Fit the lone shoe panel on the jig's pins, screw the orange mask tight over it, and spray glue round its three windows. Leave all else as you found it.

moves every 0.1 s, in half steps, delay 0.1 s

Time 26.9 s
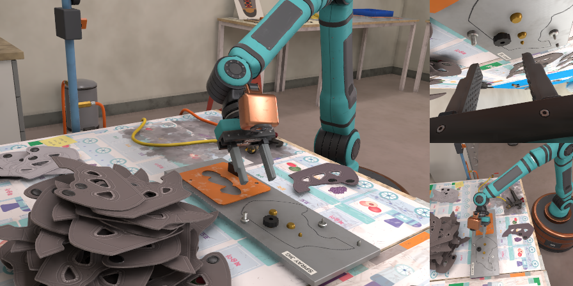C521 R526594449527569432593500537049

R514530472
R521542459
R525550450
R523552448
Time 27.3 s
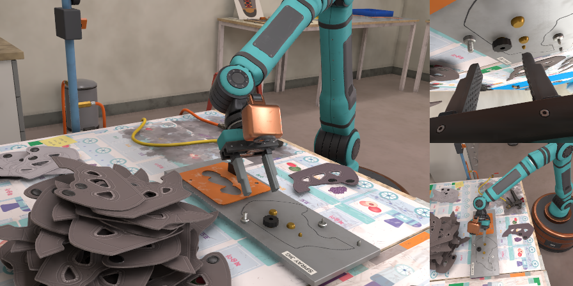C521 R528600445527569432593500537049

R519544455
R515534466
R511524476
R508516483
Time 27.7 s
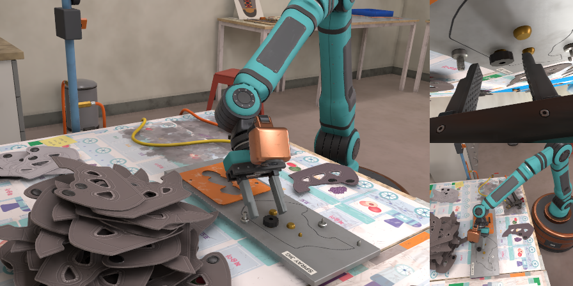C521 R531607437527569433593500537049

R506508489
hold
hold
hold
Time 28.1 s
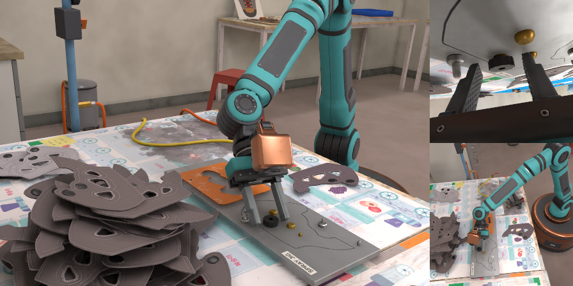C521 R532609435527569432593500537049

R500498502500500500460
R500498502500500500460
R500498502500500500461
hold
hold
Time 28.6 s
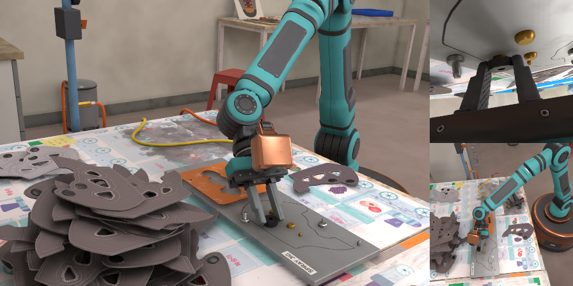C521 R532609435527569432593500537027

R502496500
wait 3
R500486502
R502470502
R503442505
R510422510
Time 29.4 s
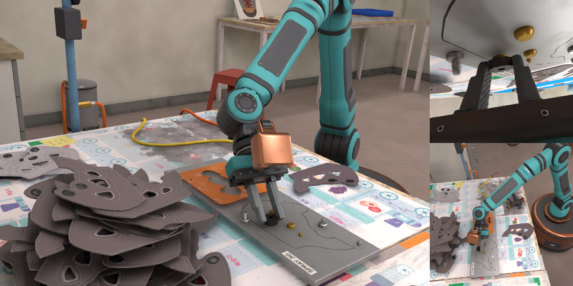C521 R532608435527569432593500537027

R536422534
R563436560
R587460585
R600478598
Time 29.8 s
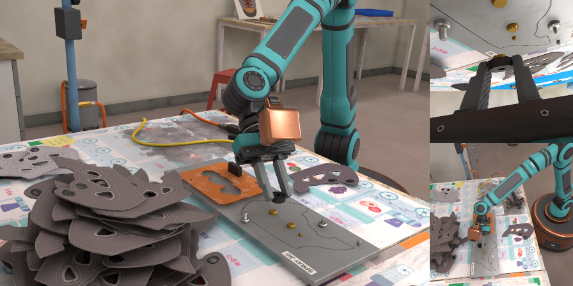C521 R536596440527569432593500537027

R604494601
R600504598
R582522580
R559540559
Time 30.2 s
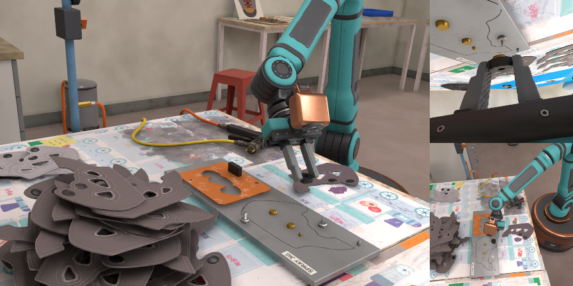C521 R552594455527568432593500537027

R534560534
R517568518
R507566507
R501556504
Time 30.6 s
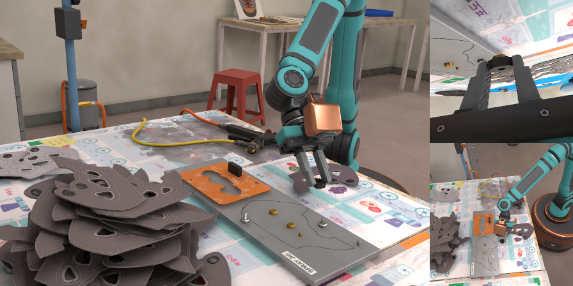C521 R560603462527569432593500537027

R502544502
R500532502
R500520502
hold
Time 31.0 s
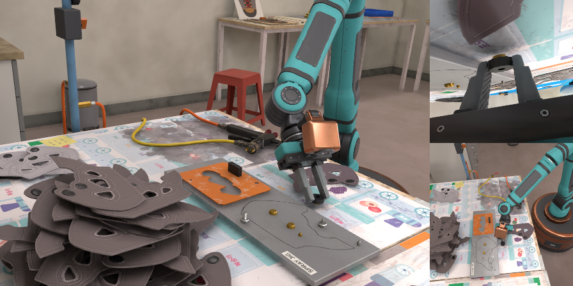C521 R560611463527569432593500537027

hold
hold
R500498500500500500523
hold
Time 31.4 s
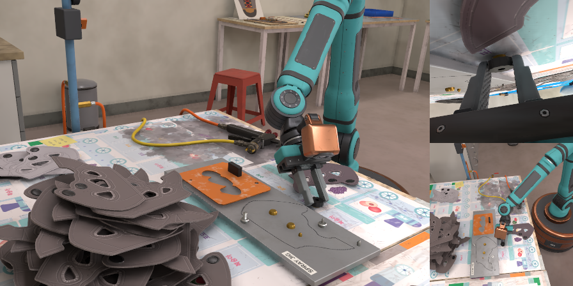C521 R560612463527569432593500537027

hold
hold
R500496502
R499486506
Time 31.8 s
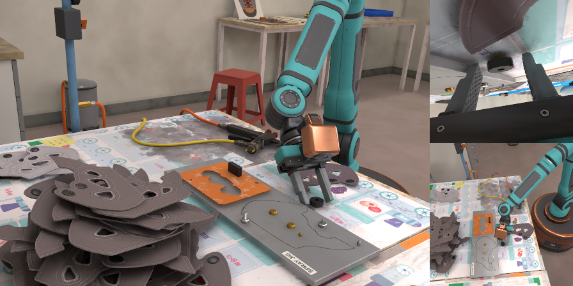C521 R560612463527569433593500537050

R496470511
R491440525
R489418534500502500540
R491410545509508496540
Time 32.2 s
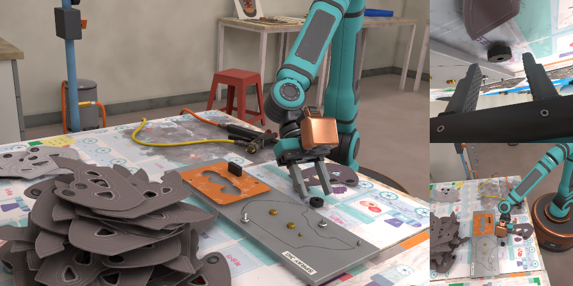C521 R559607465527569432593500537050

R495418552520518492540
R507444555534530485536
R515468556545542479500
R521484557552552478500
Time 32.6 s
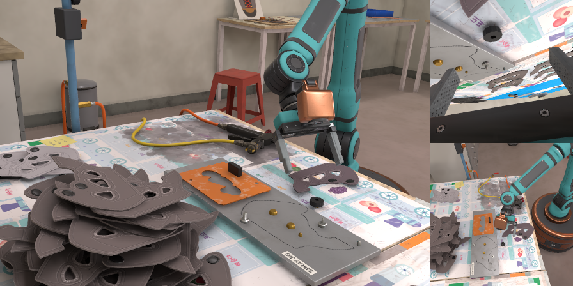C521 R559595473524575438596491526110

R522492560555560479500
R526496564557566481500
R525498566557572483500
R527502569557576489500
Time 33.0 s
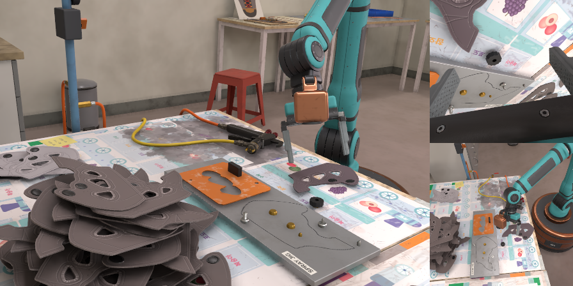C521 R563594482517589457596476489110

R528504573558580494500
R527508575557586500500
R528512573555586503500
R524510562545572507500
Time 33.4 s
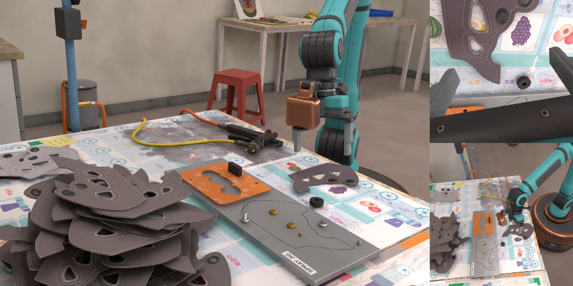C521 R567596494506598482579484441110

R519508547535554507500
R510504529522532504500
R505502515
R503500507504506501500
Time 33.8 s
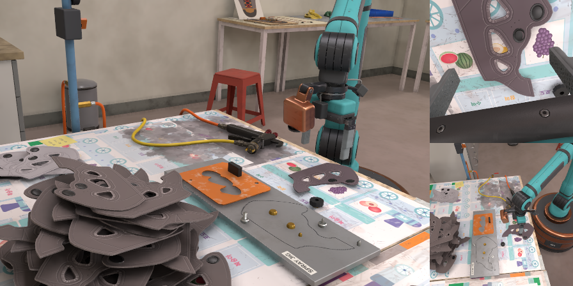C521 R569597501500600499559499419110

hold
hold
hold
R502510502
R502526502
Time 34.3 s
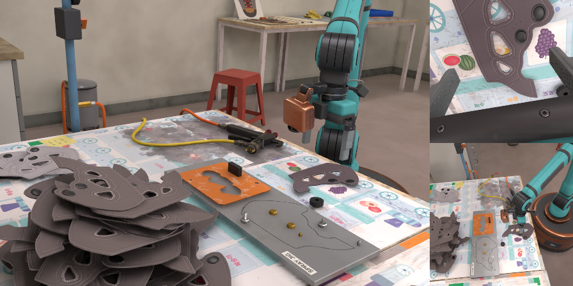C521 R570597501500600500557500418110

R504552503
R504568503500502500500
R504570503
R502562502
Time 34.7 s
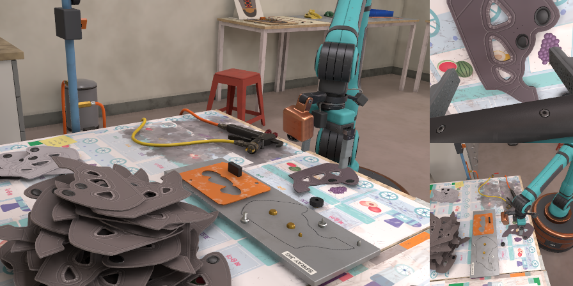C521 R570604502500600500557500418110

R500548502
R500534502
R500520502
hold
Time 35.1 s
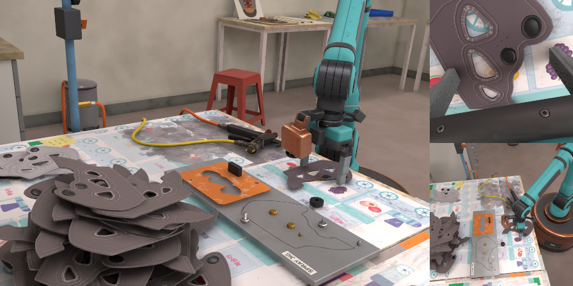C521 R570613502500600500557500418110

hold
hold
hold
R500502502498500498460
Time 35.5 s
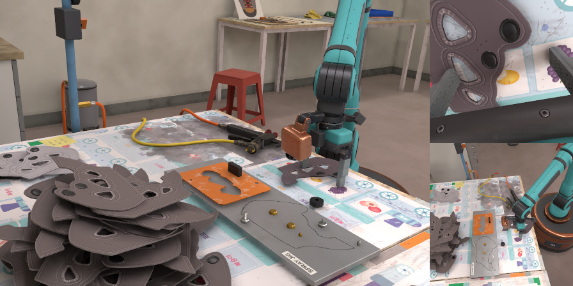C521 R570614502499600501557501418110

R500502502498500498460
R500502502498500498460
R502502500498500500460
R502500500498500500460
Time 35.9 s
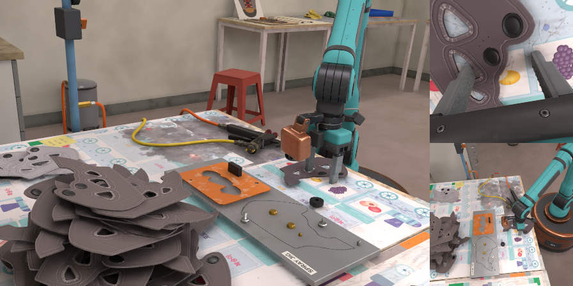C521 R570615502500600501557501418069

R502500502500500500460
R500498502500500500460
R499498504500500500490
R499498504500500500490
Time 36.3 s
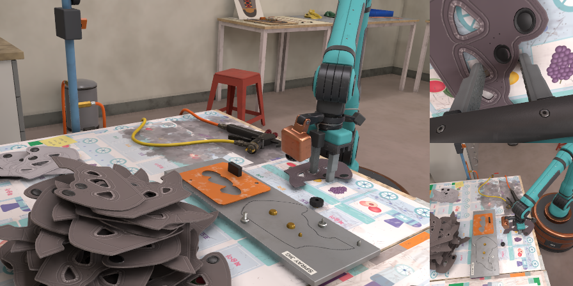C521 R570615501500600500557500418043

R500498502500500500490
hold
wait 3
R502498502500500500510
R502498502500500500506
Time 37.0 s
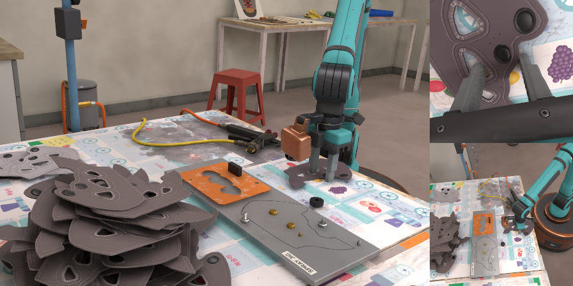C521 R570615502500600500557500418043

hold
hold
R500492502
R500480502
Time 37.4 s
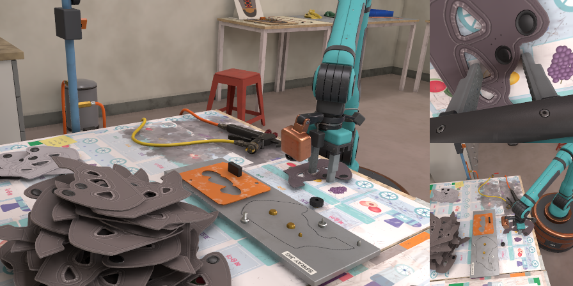C521 R570615502500600500557500418049

R496464511500498500540
R492450527500496500540
R488448536500494500540
R488456538500494500534
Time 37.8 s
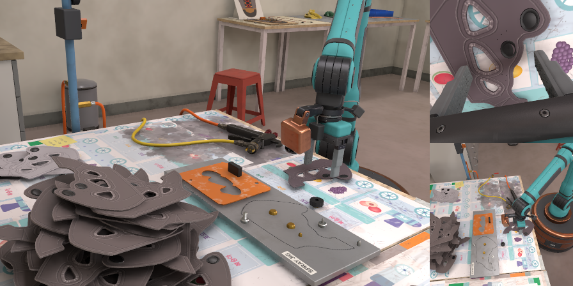C521 R569609504500600500558500418087

R490468531
R494482519
hold
hold
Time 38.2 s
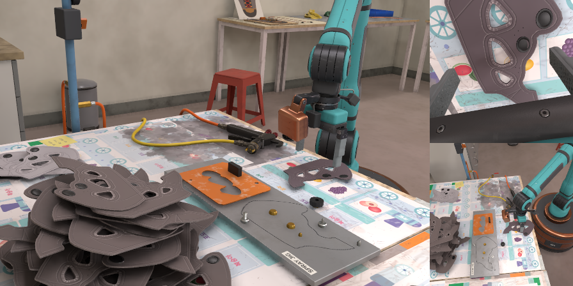C521 R568605508500600500560500420110

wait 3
R500506502
R500516502
R500528500500502500500
R500538500
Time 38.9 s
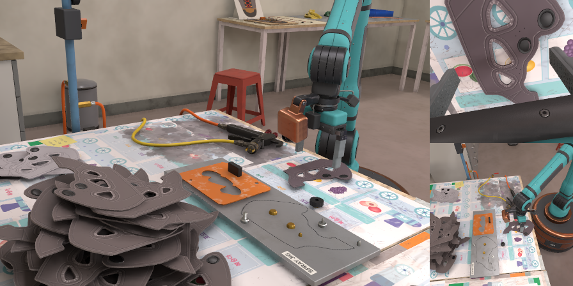C521 R568606508500600500560500420110

R500538500
R500534500
R502526502
R502520502
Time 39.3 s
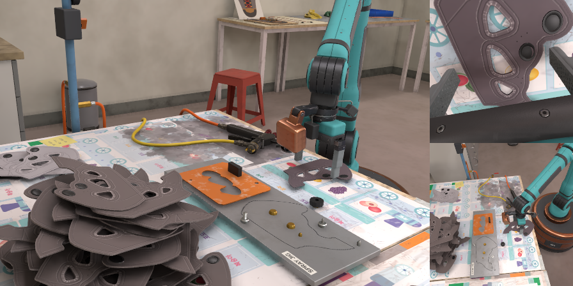C521 R568612508500600501559500419110

R502512502
R500506502
hold
hold
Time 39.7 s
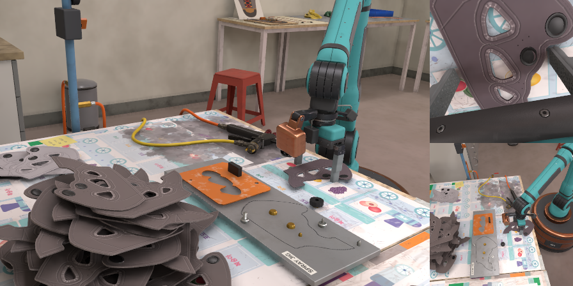C521 R568615508500600500559500419110

R500500502500502500500
R500500502500502502485
hold
hold
R500500502500500500500
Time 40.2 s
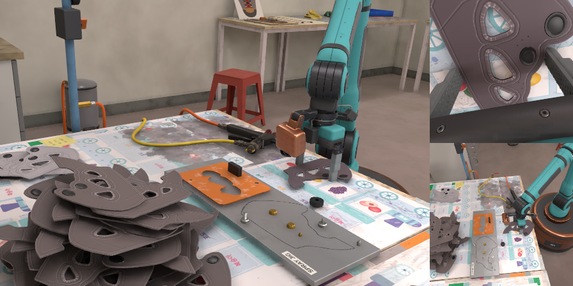C521 R568615508500600500559500419100

hold
R500500502500500500493
R500500502500500500504
hold
hold
R502500500
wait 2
R502486500
R500470500
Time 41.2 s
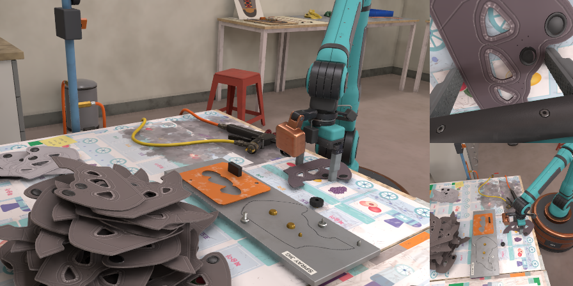C521 R568615508500600500558500419100

R500440502
R498416498500498500500
R489408475500482500500
R477418444500464500500
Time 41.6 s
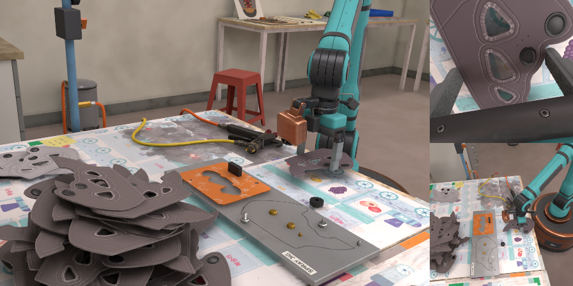C521 R568605508500600500559500419100

R462442408500440500500
R453464382500424500500
R446478366500414500500
R443486360500410500500
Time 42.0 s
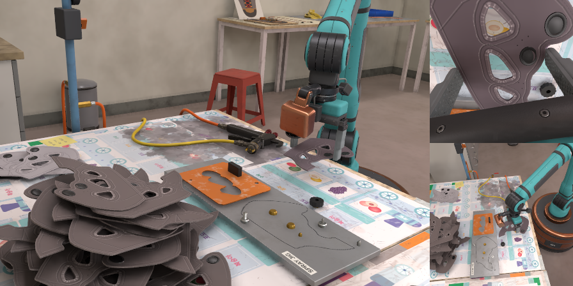C521 R562596493500600500582500443100

R442492357500408500500
R442496357498406500500
R440502357498406500500
R441506359498408500500
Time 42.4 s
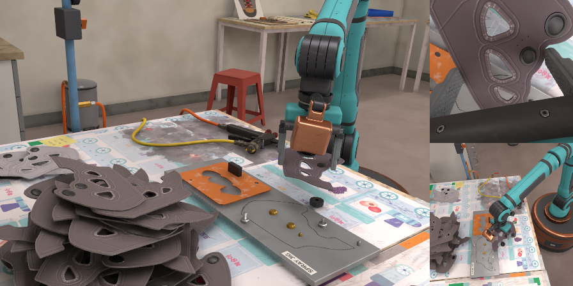C521 R552595469500600501600500492100

R441508361498408500500
R444512366500412500500
R455524391500428500500
R468536420498448500500
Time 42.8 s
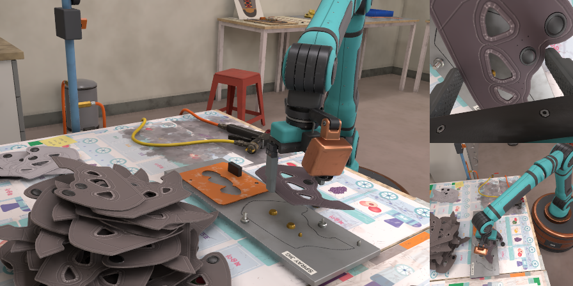C521 R543597447500600501591500542100

R481542455498470500500
R490538480
R495526495
hold
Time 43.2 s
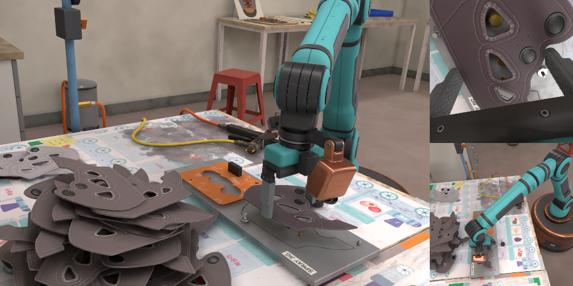C521 R540604439500600500582500557100

hold
hold
hold
R502506502
R502514502
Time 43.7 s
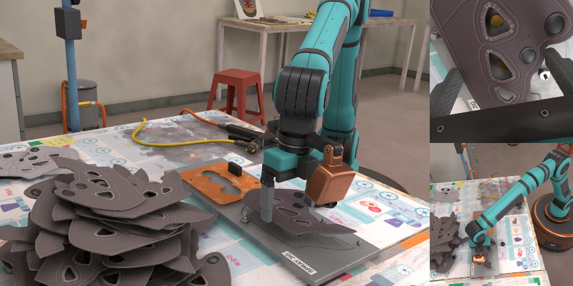C521 R540605438500600500582500557100

R502522502
R500524502
R500522502
R500518502
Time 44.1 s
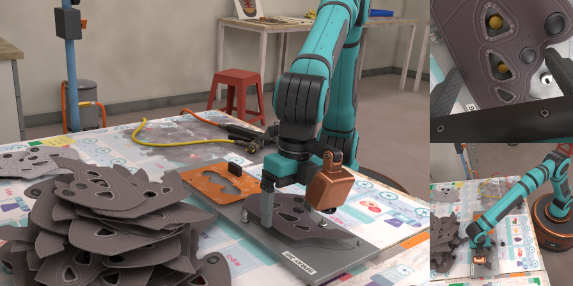C521 R540608439500600500582500557100

R500514502
R499510504
R499506504
hold
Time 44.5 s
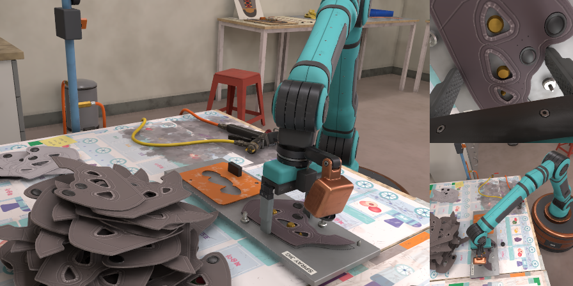C521 R540611439500600500582500557100

hold
R500500502500500500510
hold
hold
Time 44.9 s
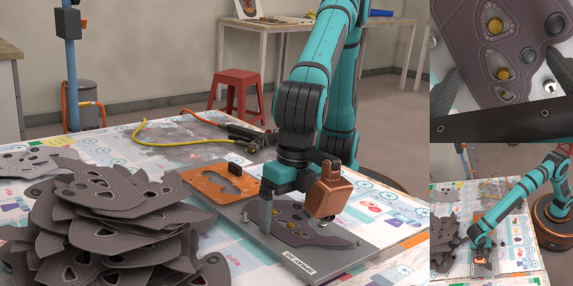C521 R540611439500600500582500557110

hold
R500498502
R500490502
R500474502
R500448502
R498424508500500500460
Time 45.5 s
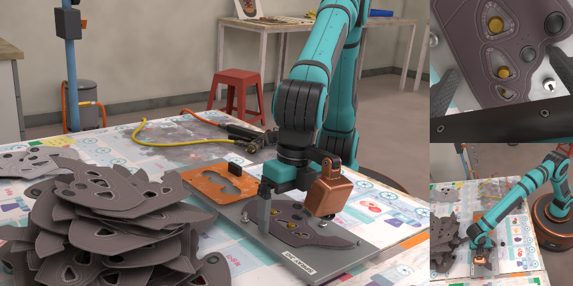C521 R540610439500600500582500557110

R487418534500498500460
R473422564500498500460
R457436597500498500460
R446454622500498500500
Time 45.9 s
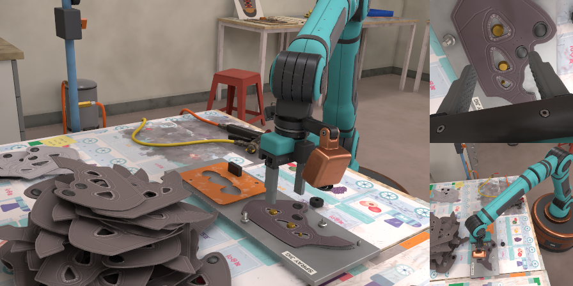C521 R537598444500600500582500558053

R440472635500498500500
R436484640500498500500
R438498642
R440508641
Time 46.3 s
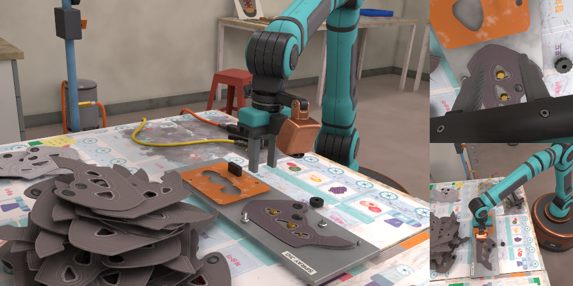C521 R528593465500600500581500559040

R445516628
R453518611
R465516583
R476510556
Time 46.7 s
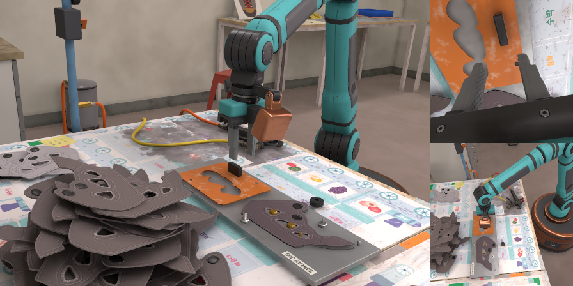C521 R519596485500600500581500559040

R487504532
R495500515
hold
hold
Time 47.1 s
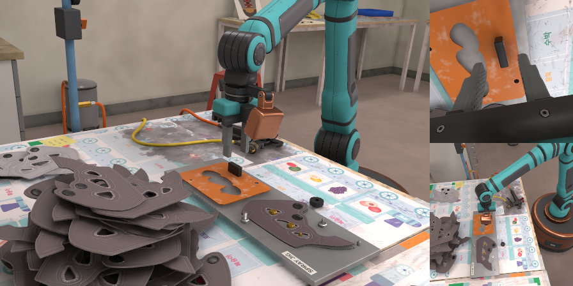C521 R516597490500600500581500559040

hold
R502506502
R502516502
R500532500
R500544500
